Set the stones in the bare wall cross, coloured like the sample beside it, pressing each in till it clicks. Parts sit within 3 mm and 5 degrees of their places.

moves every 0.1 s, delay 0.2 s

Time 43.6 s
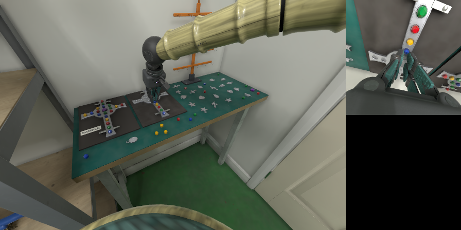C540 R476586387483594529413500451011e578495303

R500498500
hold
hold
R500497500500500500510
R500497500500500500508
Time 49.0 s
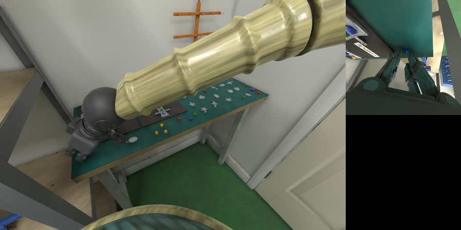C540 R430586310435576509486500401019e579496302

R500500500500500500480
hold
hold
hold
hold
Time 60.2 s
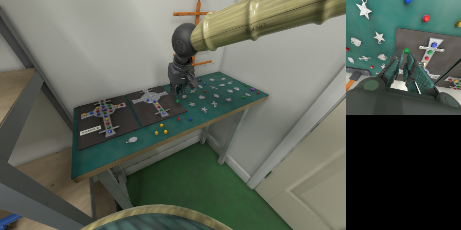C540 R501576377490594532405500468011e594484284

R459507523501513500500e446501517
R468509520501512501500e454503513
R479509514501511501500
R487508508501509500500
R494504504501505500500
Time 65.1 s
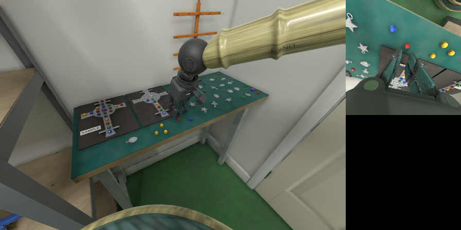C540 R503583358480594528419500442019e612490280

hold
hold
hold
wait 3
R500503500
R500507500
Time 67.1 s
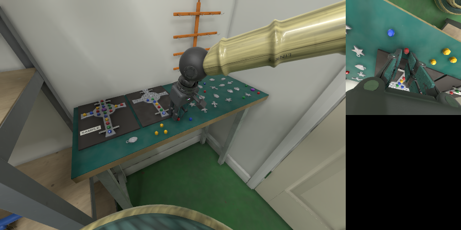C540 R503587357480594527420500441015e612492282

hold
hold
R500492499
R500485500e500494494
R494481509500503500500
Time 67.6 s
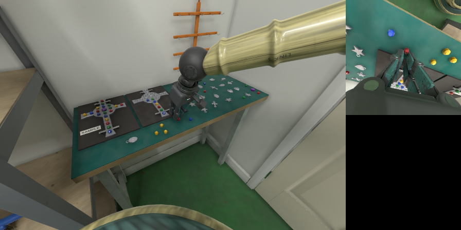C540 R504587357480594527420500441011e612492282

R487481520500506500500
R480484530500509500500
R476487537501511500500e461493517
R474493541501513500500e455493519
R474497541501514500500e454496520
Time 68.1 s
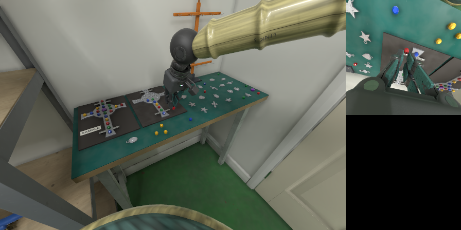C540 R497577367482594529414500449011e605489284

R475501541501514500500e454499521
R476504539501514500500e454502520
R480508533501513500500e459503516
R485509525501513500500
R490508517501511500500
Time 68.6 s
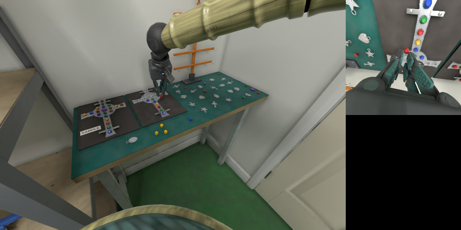C540 R484577389491594532404500473011e581488295

R494508511501509500500
R498505505501506500500
hold
hold
hold
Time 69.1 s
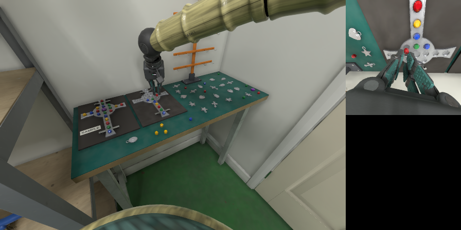C540 R480581396496594534401500489011e568489299

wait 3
R500505500
R500510501
R500511501
R500509500
R500511501
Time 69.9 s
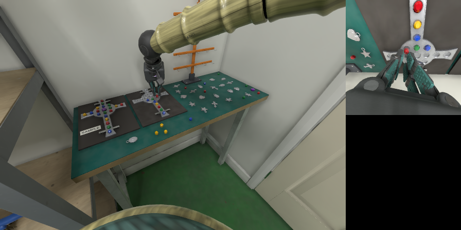C540 R480583396496594534401500489011e567490300

R499516502e496503504
R499517502e495503504
R500516502e497503503
R500515502e497503502
Re496502502
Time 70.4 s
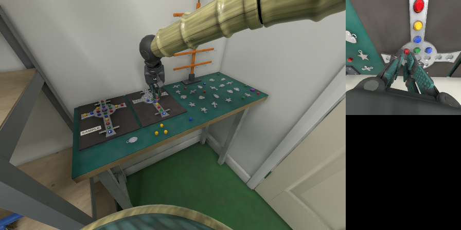C540 R480586396496594534401500489012e567491302

hold
hold
R500507501
R500500500
R500498500
hold
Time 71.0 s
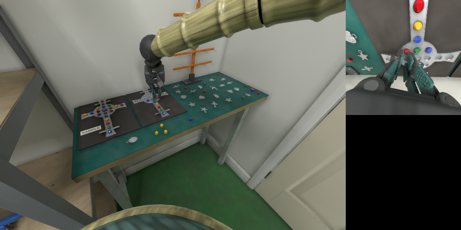C540 R480585396496594533401500489011e567491301

hold
R500498500500499500510
R500498500500499500508
hold
hold
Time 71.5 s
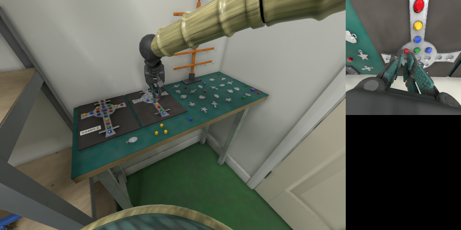C540 R480585396496594534401500488016e568491301

hold
hold
R500494500
R500488497
R500484486500497500500e506490488
R501484474500493500500e513486483
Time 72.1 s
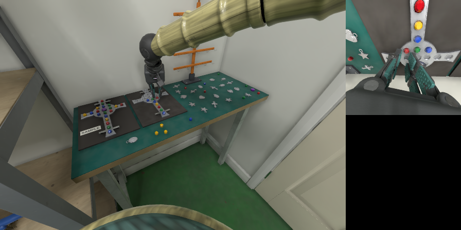C540 R480584396496594534401500488019e568491301

R502486462500490500500
R503490455500489500500
R502496452500487500500e528490480
R502499450499486500500e528493481
R502502450499485500500e528496484
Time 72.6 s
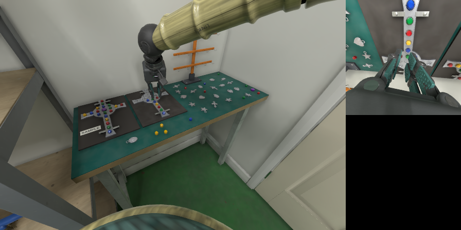C540 R481577380491594534403500475019e577484292

R502504451499485500500e528499486
R502506451499485500500e527501488
R502509452499485500500e525503490
R502510459499486500500e522505494
R501511468499487500500e518508499
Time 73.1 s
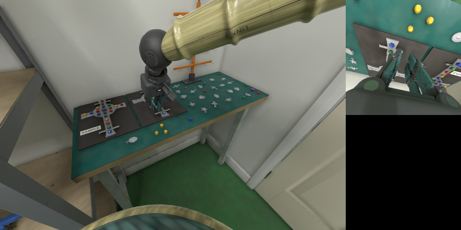C540 R482578353483594530414500450019e591481282

R500510478499488500500
R500509486499490500500
R500506493
R500502498499498500500
hold
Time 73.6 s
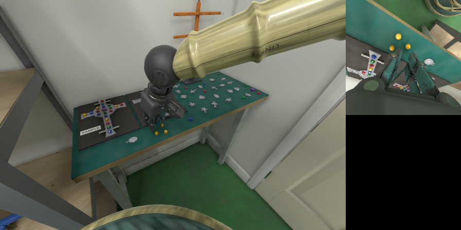C540 R482583338476594525427500431019e600485281

hold
hold
hold
hold
R499503500
R499507501
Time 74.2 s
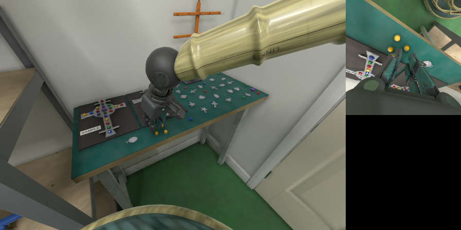C540 R483583337476594524429500430019e601486282

R499508501
R500507501
R500505500
R500503500
hold
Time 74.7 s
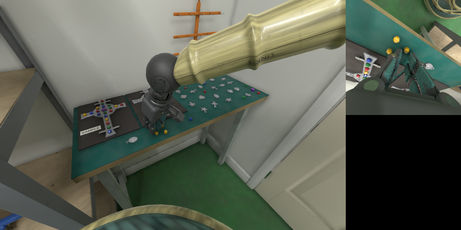C540 R482586337476594524429499430019e601487283

hold
R499500500500500500480
hold
R500500500
hold
hold
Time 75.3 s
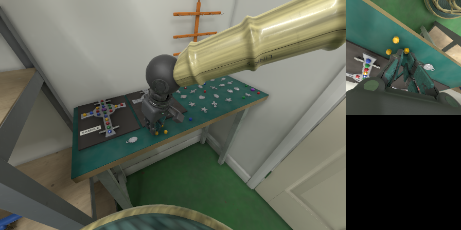C540 R482587337476594524429499430012e600487284

hold
R500493500
R500485501e500495493
R494481510500501499500e494495498
R487481522e487500508
R480486534500502500500
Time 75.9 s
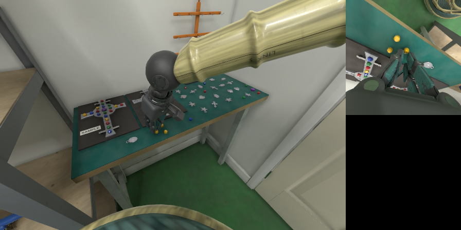C540 R482584338476594524429499430011e601486282

R477488540501503501500
R475492542501503500500e472506522
R475495543501503500500e469507522
R475498543501503500500e468509522
R475500543501503501500e468512523
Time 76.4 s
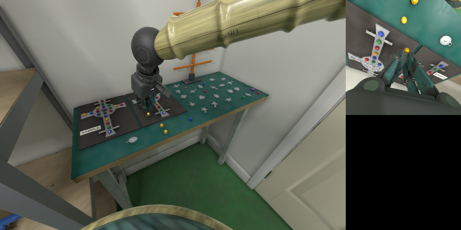C540 R472576355477594525426500433011e590488291

R475503542501503501500e468513522
R476506541501503500500e467514521
R480508535501503500500
R484509527501503500500
R490508519501503500500
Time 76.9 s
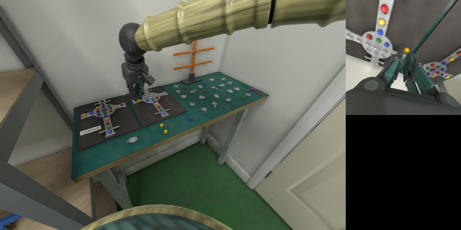C540 R458577378479594526422500437011e572495304

R493507512
R497504506
hold
hold
R500500499
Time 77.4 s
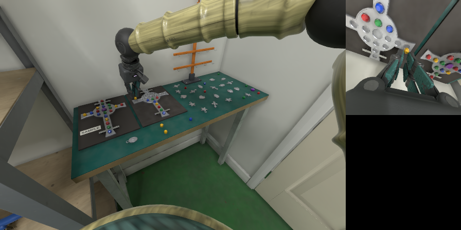C540 R453581388480594527420500440011e564500309

hold
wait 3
R500505501
R499510501
R499510501e497500501
R500508500
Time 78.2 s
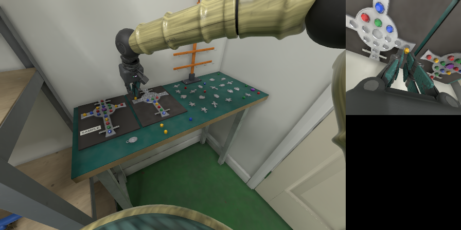C540 R453581388480594527420500440011e564501310

R500511500
R499515502
R499517502
hold
hold
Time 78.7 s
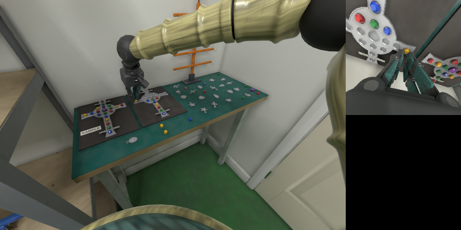C540 R453585389480594527420500440012e563502311

R499506501
R500499500
R500498500
hold
hold
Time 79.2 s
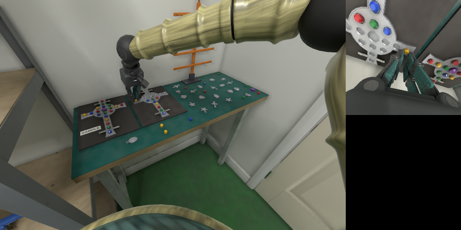C540 R453585388480594527420500440011e564502311

R500498500500501500510
R500498500501501500508
R500499500500500500500
hold
hold
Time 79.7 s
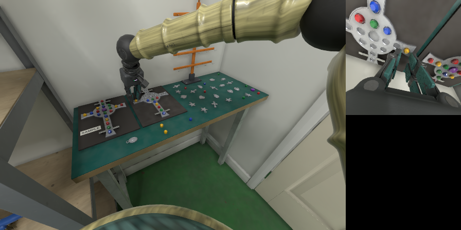C540 R453585388480594528420500441020e564501310

hold
R500493500
R503487499e502493494
R513484493
R525485487500501500500
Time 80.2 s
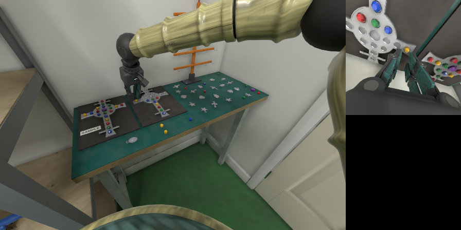C540 R453583388480594527420500440019e564501310

R536487483500502500500e534485481
R541491479500502500500e538485477
R544495477500502500500e540487476
R546498478500503500500e541489476
R546500478499503500500e540491476
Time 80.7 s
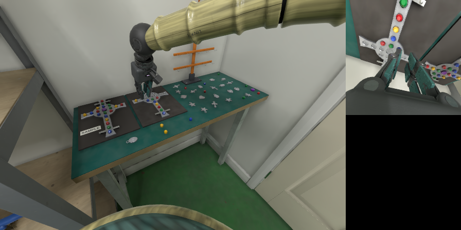C540 R470576380480594528418500442020e578494302

R545502478499502500500e538494475
R545503478499502500500e538495474
R545504478499503499500
R544507478500503499500
R543509479500502500500e534501473
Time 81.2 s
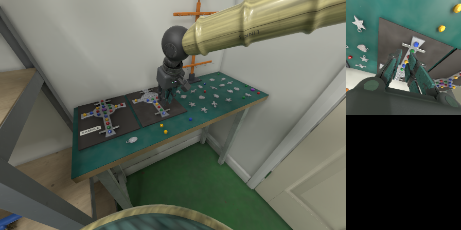C540 R495577368481594529416500446019e599490287

R537509482499502500500
R529509485499502499500
R520509491499502499500
R513507494500502500500
R505504497
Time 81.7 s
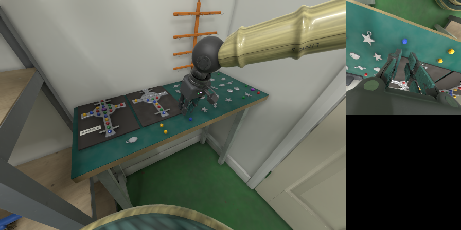C540 R514582358483594530413500450019e617489274

R501501499
R500500500499500499500
R500500500
hold
hold
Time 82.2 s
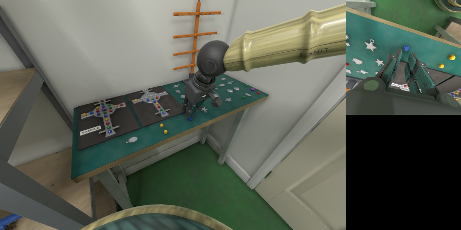C540 R517583357483594530413500451019e619490273

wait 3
R500504501
R500507501
R499508501
R499507501
R499505501e497498501
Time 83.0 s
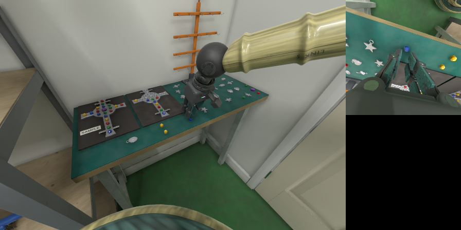C540 R517585357483594530413500451020e619490273

R500503500
hold
R500500500
hold
hold
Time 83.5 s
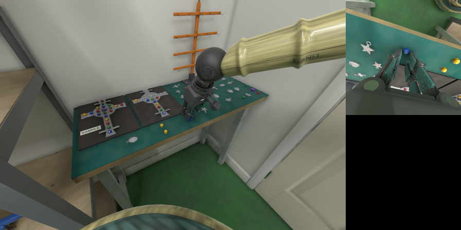C540 R517587357483594530413500451020e618490274

R500500500500500500480
hold
hold
hold
hold
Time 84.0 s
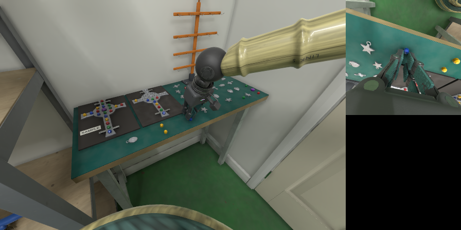C540 R517587358483594530413500451011e618490274

hold
Re503504502
Re510513506
Re515519510
Re516522511
Re515523511
Re514523511
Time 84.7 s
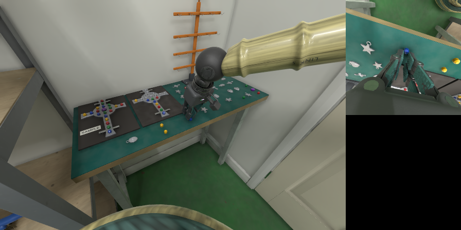C540 R517587358483594530413500451011e621495277

Re513523511
R500498500e511519508
R500491500e506508501
R494483502500501500500e496497500
R481480510500503500500
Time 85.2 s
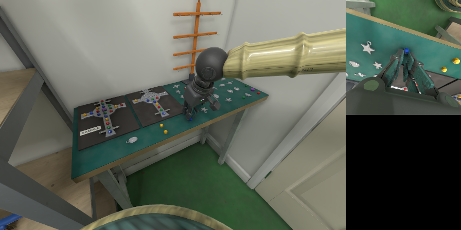C540 R517587357483594530413500451011e629507282

R468482520500505500500
R458486526500507500500
R455490527501508500500
R454494528501508500500
R455496528501508500500e448491524
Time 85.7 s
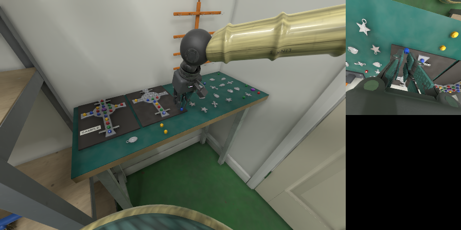C540 R505577365485594530410500457011e616502289

R455499528501508500500e447492522
R454501528501509501500
R454504529501509501500e451509526
R457505527501509500500e453512524
R463508523501508500500e456508518
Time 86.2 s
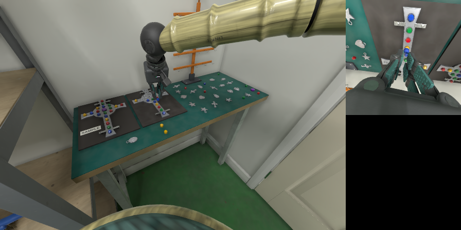C540 R480576380491594532404500472011e588499303

R471508518501507500500
R482508512501506501500
R490508507501505501500
R496503503
hold
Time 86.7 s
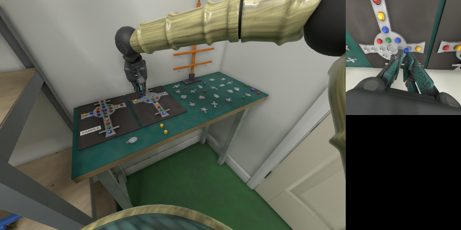C540 R462580391495594533401500486011e567504312

R500500500
hold
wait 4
R500505500
R500509500
R500510500
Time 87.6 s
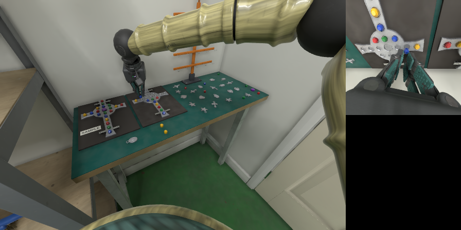C540 R461581392496594534401500488011e565504312

R500508500
R500511501
R500515502
R500516502
R500515502
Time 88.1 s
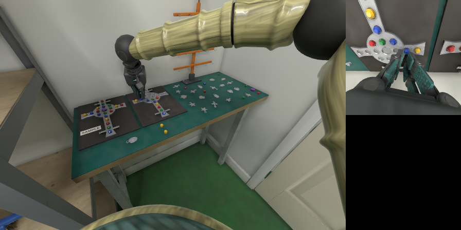C540 R460585392495594534401499488011e565506314

hold
hold
R500506501
R500499501
R500498501
hold
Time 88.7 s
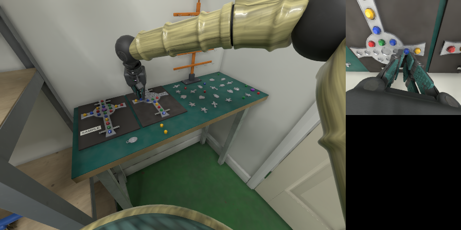C540 R460585392496594533401499488011e565506314

hold
R500497501500500500510
R500497501500500500508
hold
hold
hold
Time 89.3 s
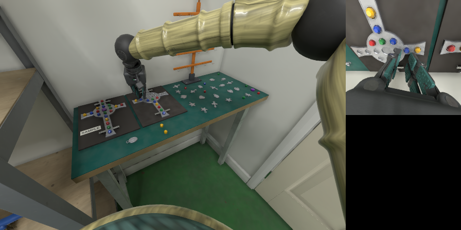C540 R460585392496594534401500488019e565506314

hold
R501494500
R504488500e501492494
R516484504e511492493
R529485508e523497494
R542489511500499500500
R547492512500498500500
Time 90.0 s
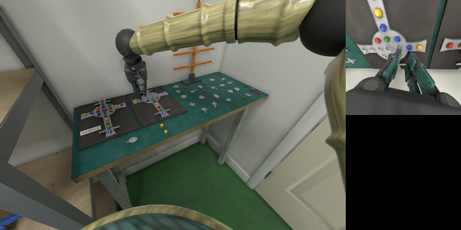C540 R464580393496594534401500488019e567504312

R550494514500498500500
R551497514500498499500
R550499514500498499500
R549500514500498500500
R550501513500498500500e533508491
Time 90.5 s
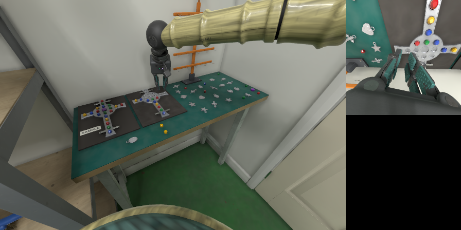C540 R488576400495594534401500485019e587506308

R550503513500498500500e532508490
R549503513500498500500
R550505514500498499500
R549507513500498499500
R547508513500498500500
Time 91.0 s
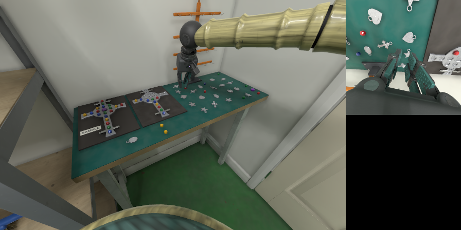C540 R516577407493594534402500481019e605511304

R542508511500498500500
R533509509500498500500
R522508506
R515507504500499499500
R507503502
